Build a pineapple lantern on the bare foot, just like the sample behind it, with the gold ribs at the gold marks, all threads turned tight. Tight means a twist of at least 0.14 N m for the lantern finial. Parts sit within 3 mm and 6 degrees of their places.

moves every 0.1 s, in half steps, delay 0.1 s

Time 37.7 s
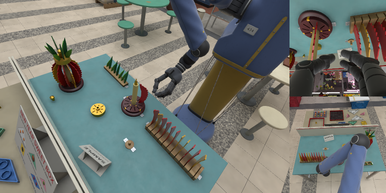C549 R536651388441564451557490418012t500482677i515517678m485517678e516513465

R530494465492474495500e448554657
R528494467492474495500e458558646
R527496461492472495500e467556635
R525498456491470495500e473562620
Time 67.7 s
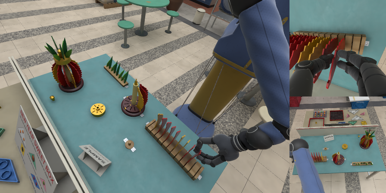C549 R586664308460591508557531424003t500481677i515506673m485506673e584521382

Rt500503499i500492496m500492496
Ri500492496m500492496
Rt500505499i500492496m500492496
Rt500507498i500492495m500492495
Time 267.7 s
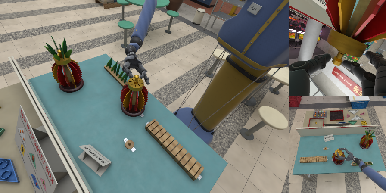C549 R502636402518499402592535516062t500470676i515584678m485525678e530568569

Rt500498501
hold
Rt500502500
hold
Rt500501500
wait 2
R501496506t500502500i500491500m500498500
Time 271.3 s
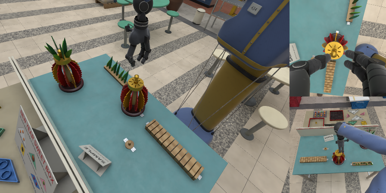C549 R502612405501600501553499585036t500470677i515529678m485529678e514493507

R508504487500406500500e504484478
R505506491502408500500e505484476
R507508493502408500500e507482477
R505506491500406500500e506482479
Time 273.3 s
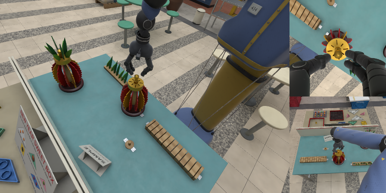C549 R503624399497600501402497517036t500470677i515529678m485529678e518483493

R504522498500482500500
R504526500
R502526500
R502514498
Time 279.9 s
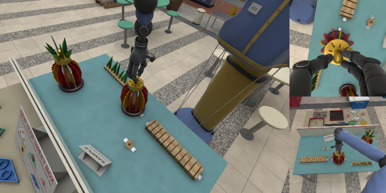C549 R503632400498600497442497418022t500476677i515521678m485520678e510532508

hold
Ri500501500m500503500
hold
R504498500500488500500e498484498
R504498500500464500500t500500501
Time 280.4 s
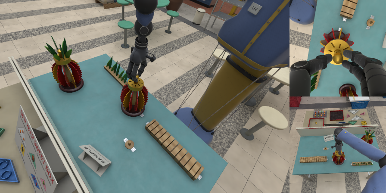C549 R503632400498600497443497418027t500474676i515523678m485523678e510530508

R502496498500438502500
R502496500500418500500
R500496500500406500500e503414488
R500498500500404500500
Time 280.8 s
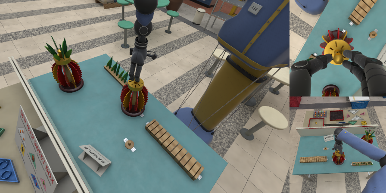C549 R503632400499600497480497402027t500474677i515524678m485524678e510528508

R500492498500398502500
R502494498500400500500
R500496498500402500500e502478486
R500498498500404500500
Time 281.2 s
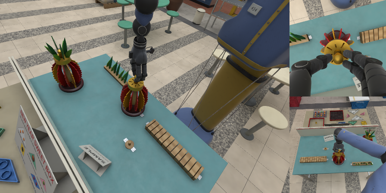C549 R503631400501600497550497413027t500474677i515524678m485524678e510515506

R500498498500404500500e504472482
R502498496500402500500
R504494496500402502500
R504496496500400500500e505472476
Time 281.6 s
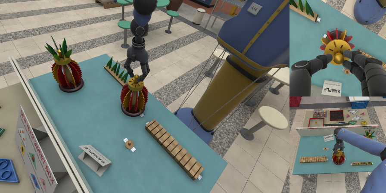C549 R502632400503600499595496468027t500474677i515524678m485524678e511509502

R504498498500402500500
R502496496500408500500
R504498498500412500500
R504496498500408500500
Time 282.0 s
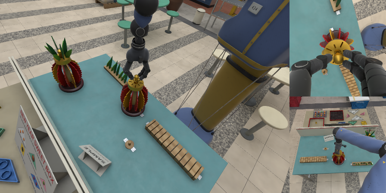C549 R502631399503600501589496545027t500474677i515524678m485524678e513501496

R506496497498404500500
R506496497498400502500
R506498499500398502500
R504496498500398500500
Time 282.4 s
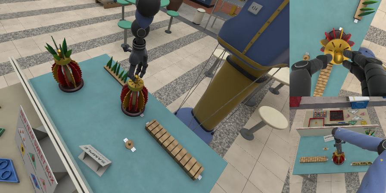C549 R503632399501600503537497593027t500474677i515524678m485524678e514495493

R506496499500396500500e513466475
R506498501500396500500
R506496501500394500500
R506496501498394500500e514464481
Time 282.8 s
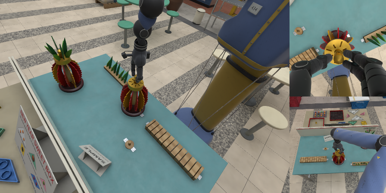C549 R503632399499600503462497592027t500474677i515524678m485524678e517487488

R504496500498394500500
R504496500500394500500
R506498501500404500500e504490496
R504496500500422500500e495508511
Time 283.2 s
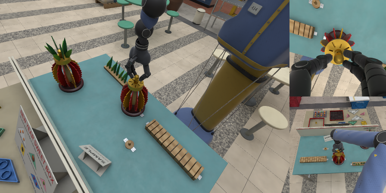C549 R504631399497600502408497538027t500474677i515524678m485524678e520479485

R502498502500450500500
hold
R504498498500496500500
hold
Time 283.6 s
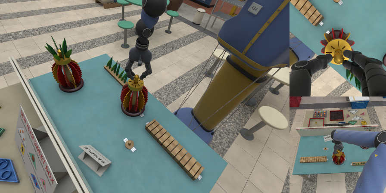C549 R503631400497600501400497509027t500474677i515524678m485524678e520480486

Rt500502500i500499500m500499500
Rt500506500i500495500m500495500
hold
Rt500506500i500494500m500495500
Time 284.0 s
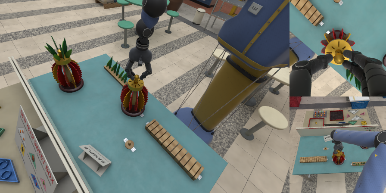C549 R504631399497600501400497509022t500478677i515522678m485522678e520480486

Rt500502499i500498499m500499499
Rt500508496i500493497m500495498
Rt500514493i500489495m500490496
R502498498500516500500t500514494
R502496498500542500500t500515494i500488496m500490496
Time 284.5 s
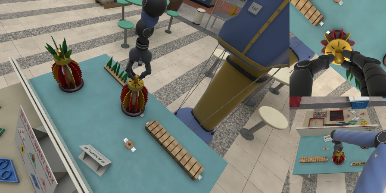C549 R504631399497600501401497510016t500481676i515519678m485519677e520480487

R502496498500570500500t500516494i500488496m500489496
R500496498500592502500t500515494m500490496
R500496498500602502500t500516493i500487495m500489496
R500496498500606500500e487540509
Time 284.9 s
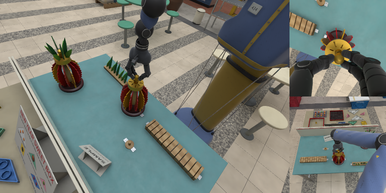C549 R504631399498600502415497553015t500481676i515519678m485518677e518485489

R500496498500606500500i500488496
R500494498502606500500
R500494500502606500500
R500494500500606500500
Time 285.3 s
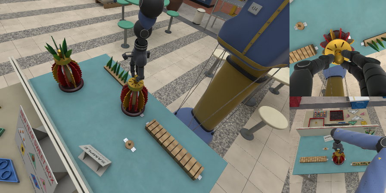C549 R503632399500600503477497597015t500481676i515519678m485518677e515493492

R500494502500604500500e490538515
R500494502502602500500
R502494502502600500500t500516494i500489496m500491497
R502494502500602500500
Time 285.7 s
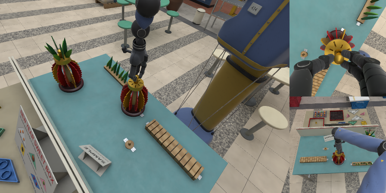C549 R503632399502600502552497586015t500481676i515518678m485518677e513501496

R502494502500602500500e494532517
R502494502502600500500
R504494502502598500500
R504494502500598500500t500514494i500490496m500491497
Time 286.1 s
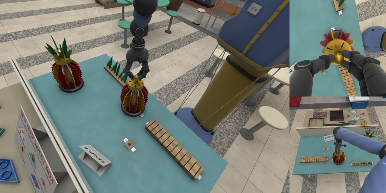C549 R502632399503600501596497527015t500481676i515519678m485518677e511508500

R506494503500598500500t500513494e496528518
R506494501500596500500t500513495m500492497
R506494501500596500500
R506494501500598500500
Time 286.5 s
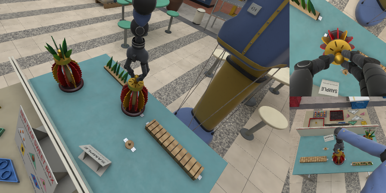C549 R502632400503600498586497449016t500481676i515519678m485519678e510516506

R506494499500598500500e497528510
R506494499500596500500
R506494497500596500500
R506494499500598500500e502522502
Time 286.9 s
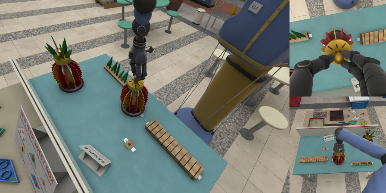C549 R503632400501600497539497408016t500481676i515519678m485518677e510520507

R504494496500598500500
R504494496500594500500e500514496
R504494496500582500500e501476488
R504494496500564500500e504444486
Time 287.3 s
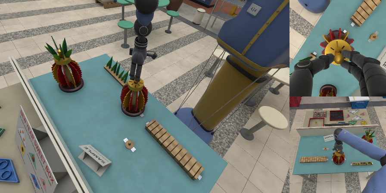C549 R503632400499600497470497405016t500481676i515519678m485518677e510524508

R502494496500536500500
hold
hold
R502494498
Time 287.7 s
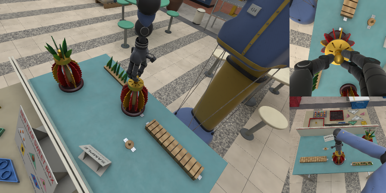C549 R503632400498600498442497419016t500480676i515518678m485518677e510518506

Rt500510496i500493498m500495498
Rt500503499i500498499m500498499
Rt500499500i500501500m500501500
Rt500498500i500502500m500502500
Rt500497500i500503500m500504500
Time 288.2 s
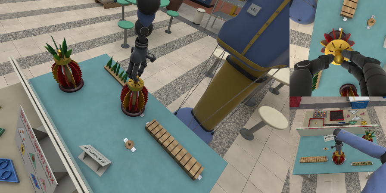C549 R503632400498600498442497418019t500479677i515520678m485519677e510517506

Ri500503500
Rt500498500m500502500
hold
R502498498500494500500i500501500m500501500e500496498
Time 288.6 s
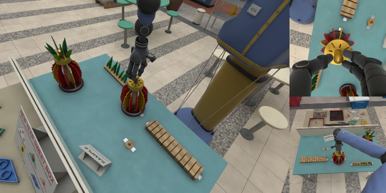C549 R503631400498600498442497418024t500476677i515523678m485522677e510517506

R502498498500470500500t500499500e503466492
R502496500500444500500i500501500e505456492
R504496500500424500500m500501501
R504498500500410500500e504478496
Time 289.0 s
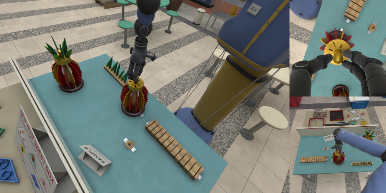C549 R503631400499600497468497405026t500475677i515524678m485523677e511510505

R500496500500404500500
R500498500500402500500
R500498498500404500500e503476488
R500496496500408500500e501488488
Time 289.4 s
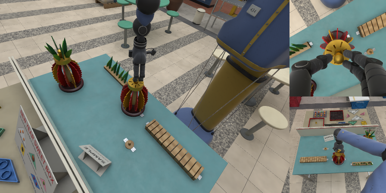C549 R503632400501600497537497407027t500475677i515524678m485524678e512504503

R502496496500412500500
R504500498500410500500
R502498498500404500500e506474479
R502496498500400500500
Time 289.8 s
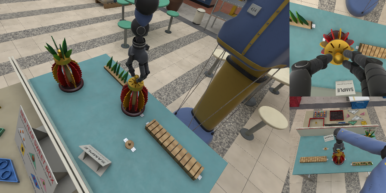C549 R502632400503600498582497443027t500475677i515524678m485524678e512502501

R502496496498400500500e509468473
R504496496500398500500
R504496496500398502500
R504498496500398502500e513466469
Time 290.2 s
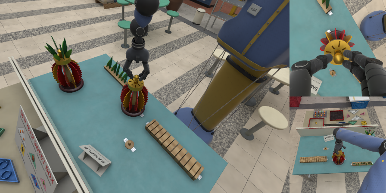C549 R502631399504600500599496514027t500475677i515524678m485524678e515494495

R504498498500398500500
R504496496500396500500e516464466
R504496498498394500500
R506496499500394500500e518464468
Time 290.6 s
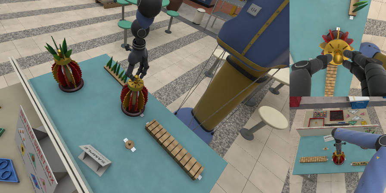C549 R502631399502600503554497584027t500475677i515524678m485524678e519484487

R508498501500394500500
R506496499500394500500e522462466
R504498498500394500500
R506496499498394500500
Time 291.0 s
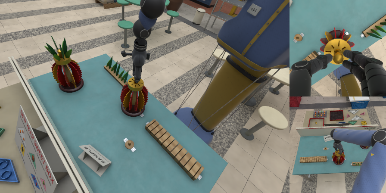C549 R503631399500600504479496598027t500475677i515524678m485524678e524475480

R506498501498396500500e521466472
R504496502500398500500
R504496502500400500500
R506496501498410500500e502496498
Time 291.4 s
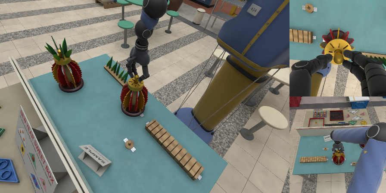C549 R503632399498600502422497562027t500475677i515524678m485524678e528469475

R506498501498422500500e481524526
R502498502500448500500e476534532
R500498502500476500500
hold
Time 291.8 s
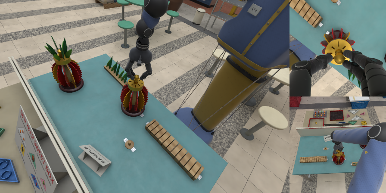C549 R503632400497600500401497510027t500475677i515524678m485524678e526470479

hold
hold
hold
Rt500505500i500496500m500495500
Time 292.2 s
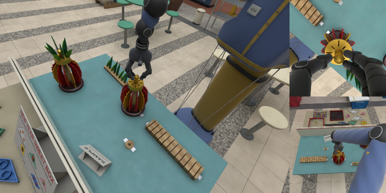C549 R504631399497600500400497509027t500475677i515524678m485524678e526470479

R502498500t500506500i500495500m500494500
Rt500506500m500494500
Rt500501500i500499500m500499500
Rt500506497i500496498m500496498
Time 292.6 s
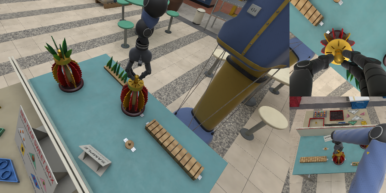C549 R503631399497600500400497509019t500479677i515521678m485519679e526470479

Rt500510495i500492497m500493497
R504498498500504500500t500512495i500491497m500492497e491516505
R502496496500526500500t500509497i500492498m500494498e473546529
R502496496500552500500t500510496i500491497m500492497e456578549
R500496496500580500500t500511496i500490497
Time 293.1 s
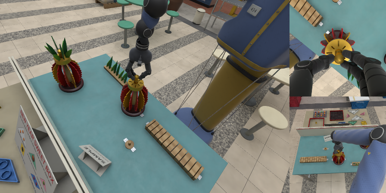C549 R504632399497600501401497517016t500481676i515520678m485518678e524474482

R500496496500598500500t500513495i500489496m500491497
R501496494502604502500t500515494i500489496m500491497
R500496496502606502500
R498496498502606500500t500514494m500492497
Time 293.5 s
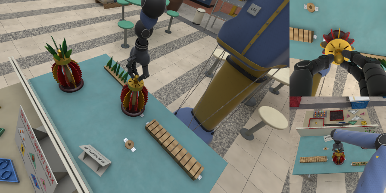C549 R504632399498600503440497580015t500481676i515520678m485517677e517488489

R498496498500606500500
R498494500500604500500
R498494502500604500500e488540515
R498494502502602500500
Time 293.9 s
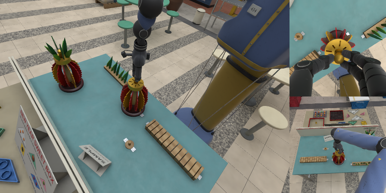C549 R503632399501600503505497600015t500480676i515519678m485517677e515495493

R500494502502594502500
R500494502502590502500e492530513
R500494502500590500500e497514510
R502494504500594500500
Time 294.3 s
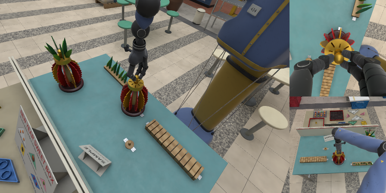C549 R503632399502600502569497572015t500481676i515519678m485517677e513502496

R502494504502600500500
R502494504502602500500e492534517
R504494504500600500500
R506494503500598500500
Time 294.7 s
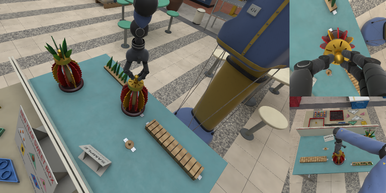C549 R502632399503600500600497499015t500481676i515519678m485517677e511509502

R506494503500598500500e496530516
R506494503500598500500
R506494503500596500500
R506494501500596498500
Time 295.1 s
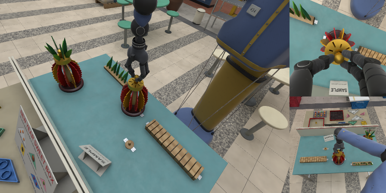C549 R502632400502600497574497433015t500481676i515519678m485517677e510515506

R508494501500598500500e497526508
R508494499500598500500e498522504
R508494497500596500500e498524502
R508494497500596500500e500524500
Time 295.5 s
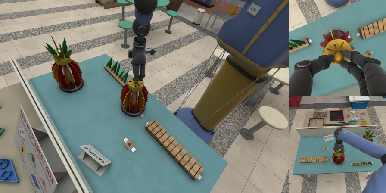C549 R503632400500600497511497401015t500481676i515520678m485517677e510520508

R506492497500592500500e501508494
R506492497500580500500e501478488
R507494495500562500500e504448482
R505494494500534500500
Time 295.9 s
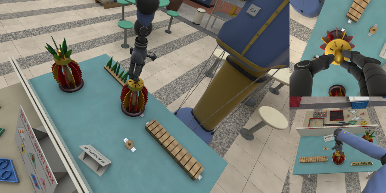C549 R503632400498600497450497413015t500481676i515520678m485517677e510516506

hold
hold
Rt500513495
Rt500506498i500495498m500497499
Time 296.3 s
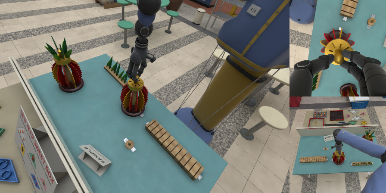C549 R503632400498600498442497419015t500481676i515519678m485517677e511515505

Rt500499500i500501500m500501500
R504494496t500498500i500502500m500502500
Rt500498500i500503500m500503500
Rt500498500i500503500m500503500
Rt500499499i500502500
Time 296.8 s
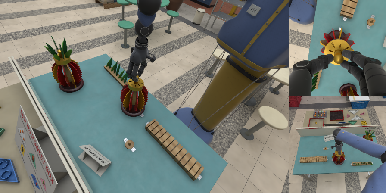C549 R503632400498600498442497419020t500477676i515521678m485519678e511514505

Rt500499499m500502500
Rm500501500
R502498500500480500500e503472492
R502498500500454500500t500499501m500502500e505454489
R502494498500430500500i500501500
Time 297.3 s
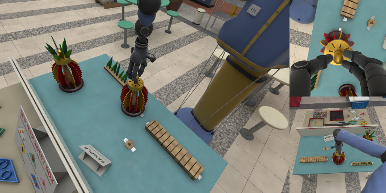C549 R503632400498600498447497415024t500476676i515523678m485521678e511512505

R504498500500414500500m500502500e505476494
R500496500500408500500
R500496500500410500500
R500498498500416500500t500499500
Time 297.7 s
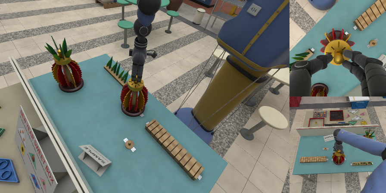C549 R503632400500600497503497400026t500475677i515524678m485523678e512504503

R502498498500414500500
R502496498500408500500
R500496496500404500500
R502498496500402500500e507476477
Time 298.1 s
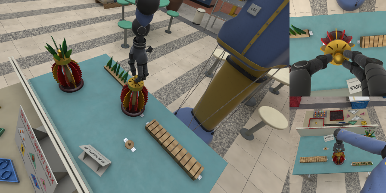C549 R503632400502600498570497429027t500474677i515524678m485523678e513499500

R502498498500400500500
R502496498500400500500e511466473
R504498496500400500500
R504496496500400500500e514464467
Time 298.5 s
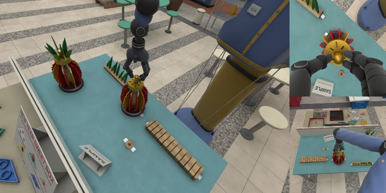C549 R502632400504600500599496486027t500474677i515524678m485523678e515494495

R504496496498398500500
R504496496498396500500
R504498498500398500500e516466464
R504496498500396502500
